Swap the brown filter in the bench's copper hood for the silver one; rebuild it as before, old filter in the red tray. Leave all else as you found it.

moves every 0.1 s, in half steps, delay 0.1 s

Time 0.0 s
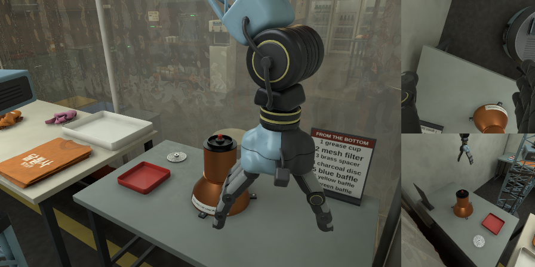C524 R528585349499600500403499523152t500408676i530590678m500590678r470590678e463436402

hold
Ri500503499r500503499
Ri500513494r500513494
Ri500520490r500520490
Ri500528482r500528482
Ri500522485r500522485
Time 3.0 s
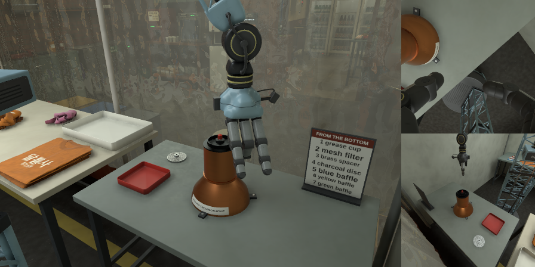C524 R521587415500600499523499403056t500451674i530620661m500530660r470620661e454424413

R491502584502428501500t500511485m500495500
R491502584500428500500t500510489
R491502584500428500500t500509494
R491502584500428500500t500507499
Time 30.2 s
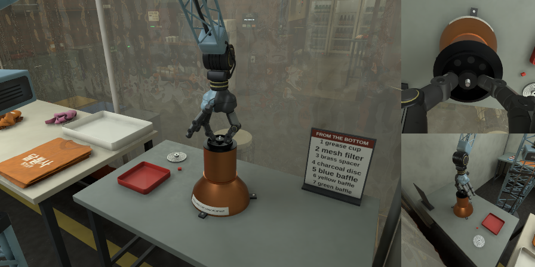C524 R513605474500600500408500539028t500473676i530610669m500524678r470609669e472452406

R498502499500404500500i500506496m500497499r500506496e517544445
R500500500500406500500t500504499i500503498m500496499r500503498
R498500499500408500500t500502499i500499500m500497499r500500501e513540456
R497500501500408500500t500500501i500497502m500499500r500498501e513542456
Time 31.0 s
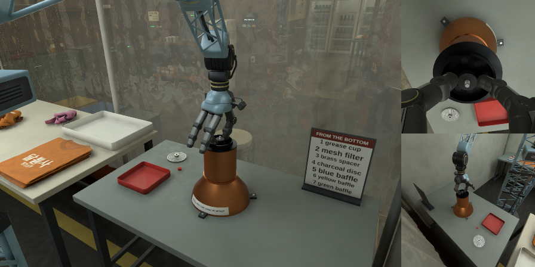C524 R514606474500600500428500430030t500472676i530613666m500525678r470613666e477468388

Rt500497500m500503500
Rr500501500
Rt500497499
R500500500500504500500t500499500i500503498r500503498
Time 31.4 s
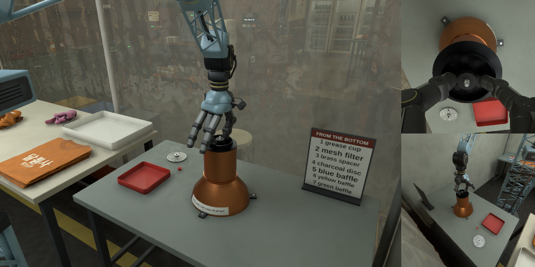C524 R513606474500600500428500430035t500469676i530613666m500527678r470613666e477468388

R499500502500534500500i500504497r500504497e490460539
R499498502500570500500t500501500e478420583
R500496504500594500500e471412597
R499494502500600500500
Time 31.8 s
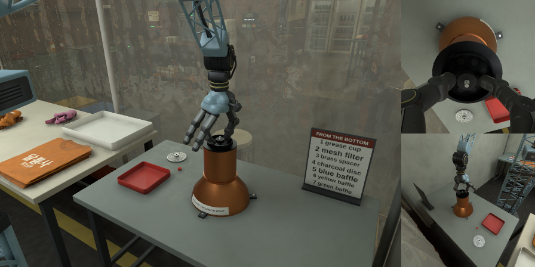C524 R513606474500600500410500456035t500469676i530616664m500527678r470616663e475460395

R502496497500600500500i500503498r500503498
R502498497500600500500i500505496m500501500r500505496
R500498500500602500500i500506495r500506495
R498498503499602502500e485476545
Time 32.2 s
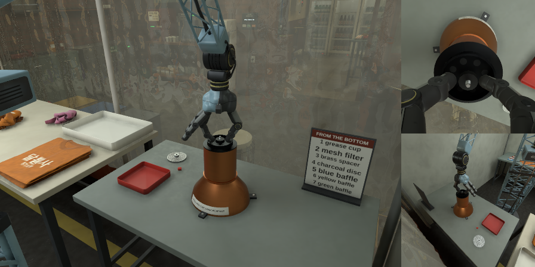C524 R514605474500600501403500524035t500469676i530620661m500528678r470620661e471450408

R500498500499602502500
R500500500499604502500i500502498r500502498
R500500500500606500500
R499498502500608500500
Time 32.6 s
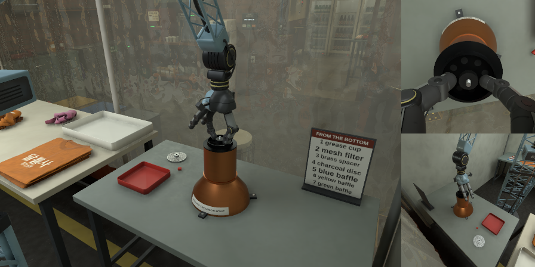C524 R514605474500600500452500587036t500469676i530624657m500528678r470624657e467444421

R498500499500610500500
R498500499500612500500e481486550
R500500500500614500500
R500498500500616500500
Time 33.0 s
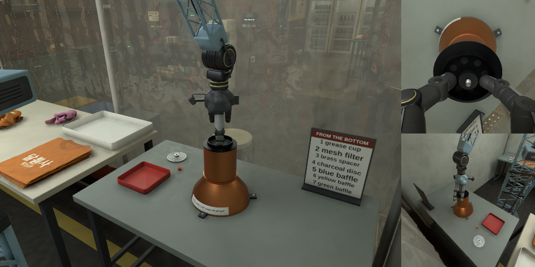C524 R513605474500600500518500598036t500469676i530624657m500528678r470624657e463442429

R500500500500618500500
R499500502500618500500
R498500499500618500500
R498498499500618500500
